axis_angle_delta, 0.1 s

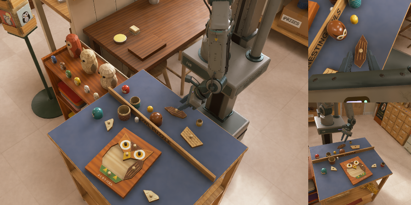R 399 97 78, 30 -49 -82, -85 -52 0, 34. Camera 1076 624 1144, -43 -45 -78, -73 68 1

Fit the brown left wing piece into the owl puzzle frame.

position: -0.6 -0.1 -0.9; rotation: -0.07 0.34 -0.94 1.9
